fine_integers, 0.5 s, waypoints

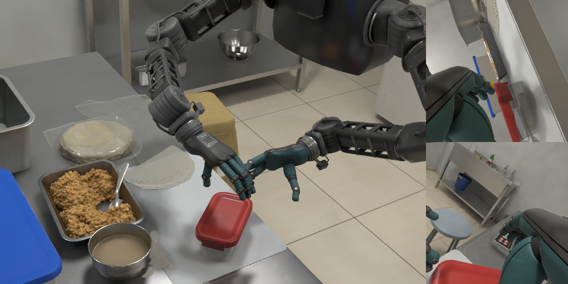R 523 151 131, -6 34 -94, -8 94 34, 96, tips 15 -19 120, 21 112 120, 4 113 122, -12 113 119. L 412 178 82, 83 45 -34, -48 88 -2, 96, tips 15 17 120, 21 -111 122, 4 -111 122, -12 -112 119. Camera 1280 856 918, -59 -60 -54, -73 68 5
52307,15068,13137,1456,-30452,-5331,9600,1473,-1855,11991,2081,11227,12035,374,11260,12171,-1247,11267,11868,41153,17797,8197,-4944,18620,3160,9600,1522,1734,12012,2113,-11090,12153,399,-11090,12223,-1233,-11166,11896

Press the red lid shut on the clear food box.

51862,14795,13654,245,-29712,-6023,9600,1531,-1887,11917,2079,11294,11991,382,11305,12133,-1241,11285,11862,44780,11939,5463,-4734,18412,3372,9600,1580,1772,12000,2118,-11024,12190,394,-11123,12264,-1237,-11164,11900
